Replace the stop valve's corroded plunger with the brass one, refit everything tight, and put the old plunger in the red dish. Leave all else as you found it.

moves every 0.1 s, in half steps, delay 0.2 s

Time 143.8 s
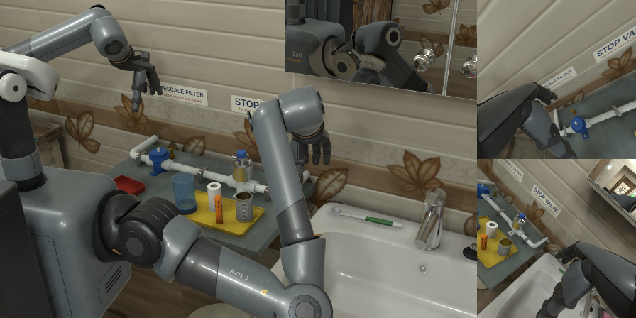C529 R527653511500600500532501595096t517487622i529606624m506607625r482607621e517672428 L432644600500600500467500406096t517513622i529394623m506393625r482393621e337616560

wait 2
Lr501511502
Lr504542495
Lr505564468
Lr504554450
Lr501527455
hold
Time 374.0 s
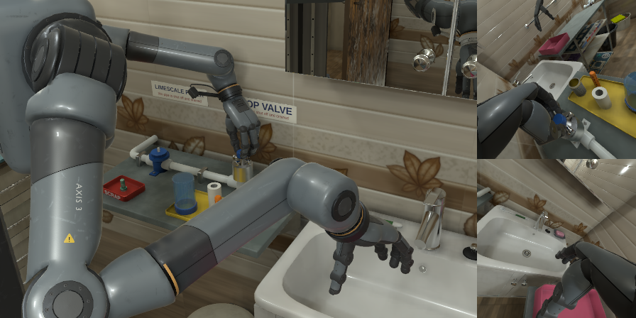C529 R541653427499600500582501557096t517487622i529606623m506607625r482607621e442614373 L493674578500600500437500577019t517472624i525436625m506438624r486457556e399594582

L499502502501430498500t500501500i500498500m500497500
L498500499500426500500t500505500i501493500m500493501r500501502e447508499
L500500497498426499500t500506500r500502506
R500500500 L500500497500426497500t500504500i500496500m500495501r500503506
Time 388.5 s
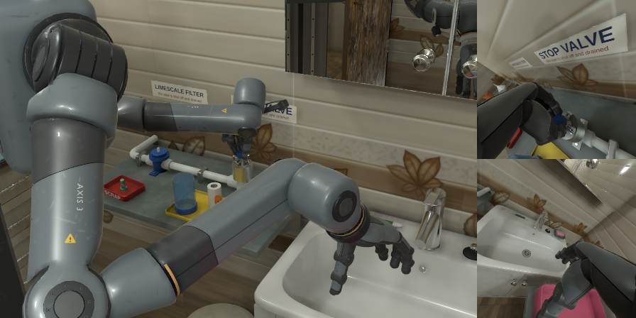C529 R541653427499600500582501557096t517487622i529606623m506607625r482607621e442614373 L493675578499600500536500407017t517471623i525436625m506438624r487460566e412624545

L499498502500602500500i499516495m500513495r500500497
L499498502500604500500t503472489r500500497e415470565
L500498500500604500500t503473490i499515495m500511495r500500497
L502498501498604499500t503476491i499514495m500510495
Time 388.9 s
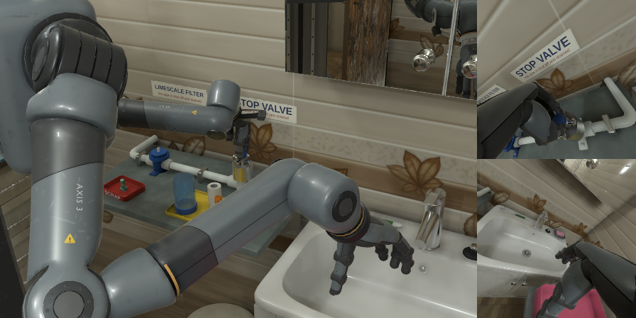C529 R541653427499600500582501557096t517487622i529606623m506607625r482607621e442614373 L493675578499600500472500404016t517470623i525437624m506439623r487460562e395623556

L500498500497604500500t503479493i499512496m500509496r500499497e457430570
L500498500497602500500t502481494i499511496m500508497
L500500500498594499500t502483495m500508497
L500500500498584499500t502483495i499511497m500507497r500499499
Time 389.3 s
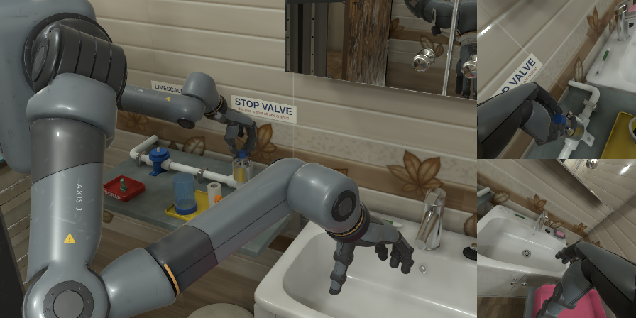C529 R541653427499600500582501557096t517487622i529606623m506607625r482607621e442614373 L493675578499600501412500453016t517470623i525437625m506438624r487460559e382612571

L500498500499578502500i499510497
L500498503499572502500t502481494i499511497m500507497r500499499
L500500503499568502500
L499498502500572500500t501480493i499512496m500507497
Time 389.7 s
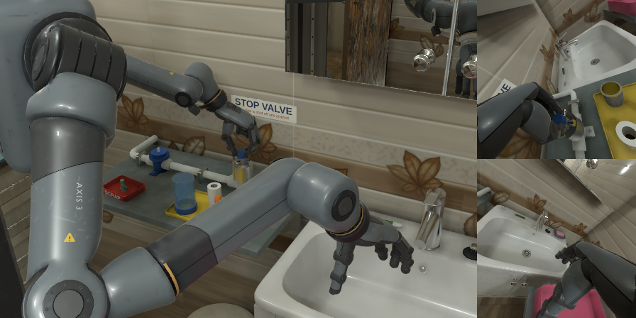C529 R541653427499600500582501557096t517487622i529606623m506607625r482607621e442614373 L493675578500600501402500517016t518470623i525437625m506439624r487458557e386594584

L500498500499580502500t500480493r500499500
L501498498499580502500i499513495
L500498497497552500500i499514495
hold
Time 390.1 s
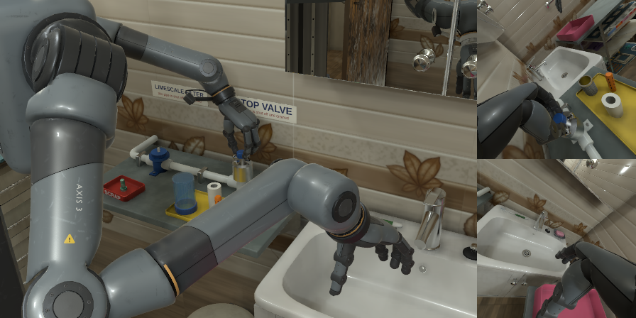C529 R541653427499600500583501556096t517487622i529606623m506607625r482607621e442614373 L493675578500600501426500567016t519470623i525436625m506439624r486458556e397588585

L500498497500504500500t498478492i499515495m500508497
hold
Lt497478492
L500498497t498483495i499512497m500506498
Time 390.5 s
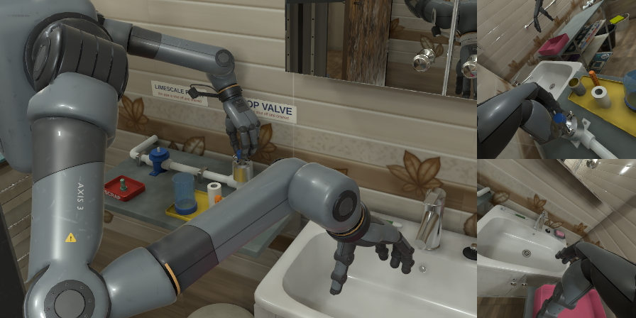C529 R541653427499600500582501557096t517487622i529606623m506607625r482607621e442614373 L493675578501600500442501582016t520470623i525436625m506439624r486457556e402590584

Lt499494498i500504499m500502499
L500498497502500501500t501500500i500499500m500499500
Lt501501500i500499500m500498500
L498496499500502500500t500501500i500498500m500498500
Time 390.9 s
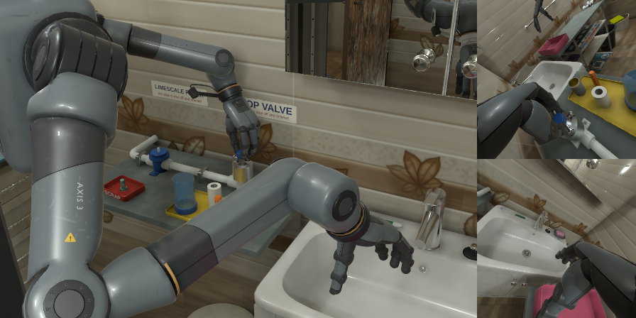C529 R541653427499600500582501557096t517487622i529606623m506607625r482607621e442614373 L493675578501600500442501582017t520471623i525436625m506439624r486457556e402590584

L498482499t499502500i500497500m500498500
L497468500500498500500t499505500i501494500m500493500r500501502
L491458505500486500500t498512500i501490500m500486500r500501505
L481458508500472500500t498516500i501486500m500482500r500501505
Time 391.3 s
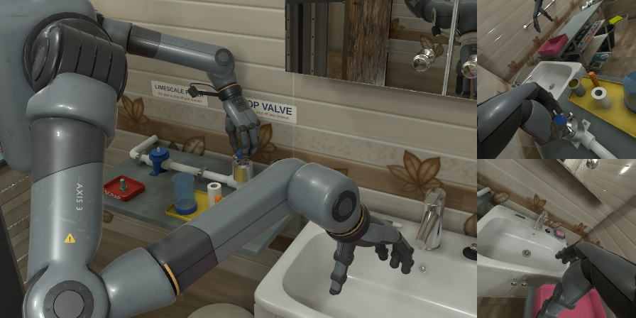C529 R541653427499600500582501557096t517487622i529606623m506607625r482607621e442614373 L493673578500600500443500582022t520473623i525434625m506437624r486457556e402589584

L468464508500466500500t498516500i501485500m500483500r500501505
L461470510500466500500r500501505
L456476514500466500500t499505500r500501504
L456480514498466499500r500501503
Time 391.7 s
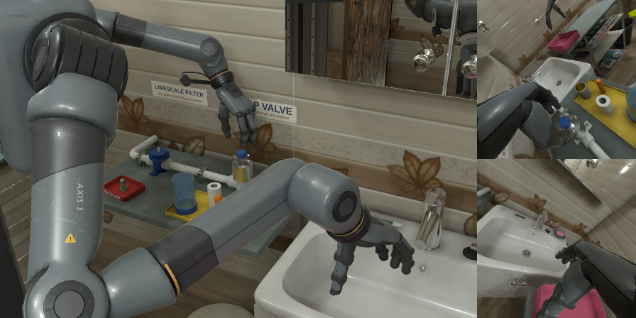C529 R541653427499600500583501556096t517487622i529606623m506607625r482607621e442614373 L489664579500600501429500571052t518488624i527420625m506419624r487458562e392583588

L454484512498468499500r500501502
L453486514500468500500e446458501
L453488514500466500500
L453486514500466500500
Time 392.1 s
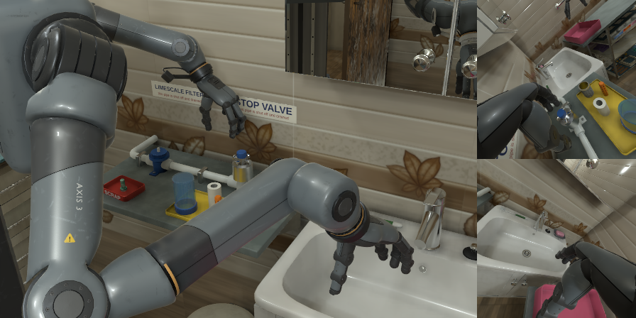C529 R541653427499600500582501557096t517487622i529606623m506607625r482607621e442614373 L479659582501600500413500550062t517493624i527414625m506414624r487460566e378576589

L453488514500466500500
L453488514500466500500
L454488512498468499500
L461490510498472499500
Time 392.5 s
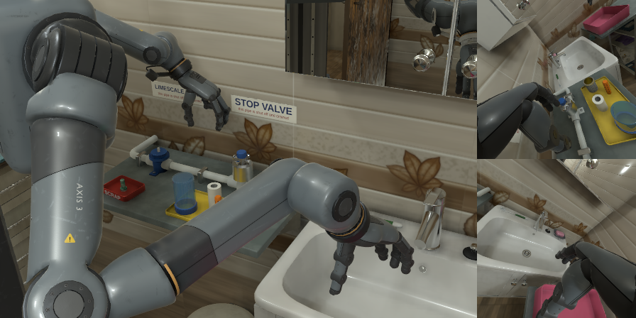C529 R541653427499600500582501557096t517487622i529606623m506607625r482607621e442614373 L469656586500600501403500526062t517493624i527414625m506414624r487460567e366567588

L478496505499484502500
hold
L502500501500500500500
hold
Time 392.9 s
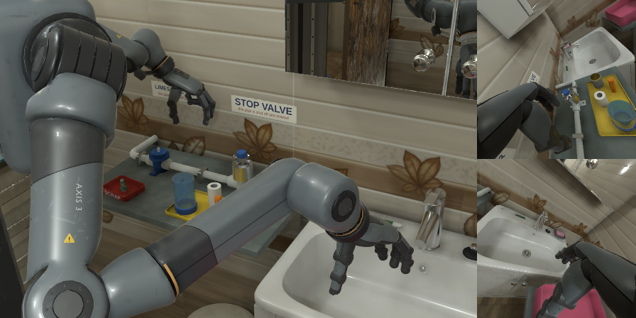C529 R541653427499600500582501557096t517487622i529606623m506607625r482607621e442614373 L461654588500600500400500507062t517493624i527414625m506414624r487460567e359563586

hold
hold
hold
hold
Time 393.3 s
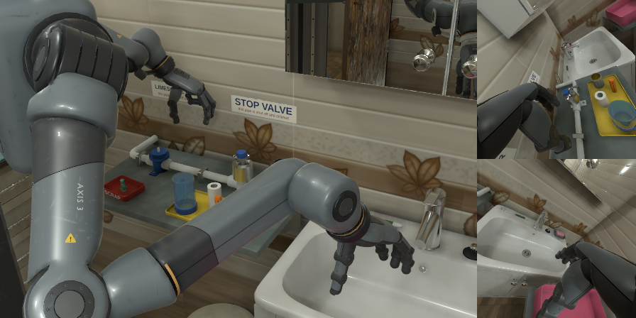C529 R541653427499600500583501557096t517487622i529606623m506607625r482607621e442614373 L461654588500600500400500507062t517493624i527414625m506414624r487460567e359562586

hold
hold
hold
hold
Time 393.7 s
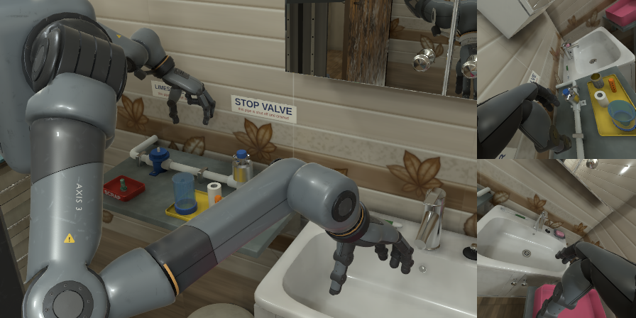C529 R541653427499600500583501556096t517487622i529606623m506607625r482607621e442614373 L461654588500600500400500507062t517493624i527414625m506414624r487460567e359562586

hold
hold
hold
hold
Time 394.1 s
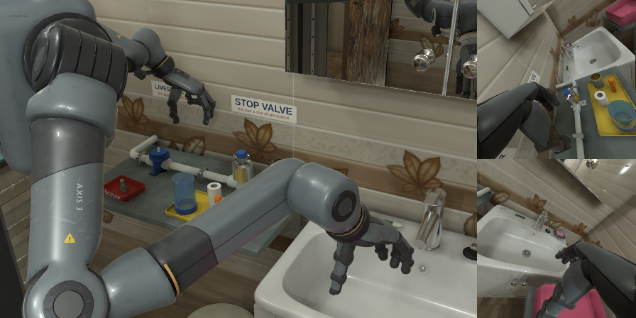C529 R541653427499600500583501556096t517487622i529606623m506607625r482607621e442614373 L461654588500600500400500507062t517493624i527414625m506414624r487460567e359562586

done
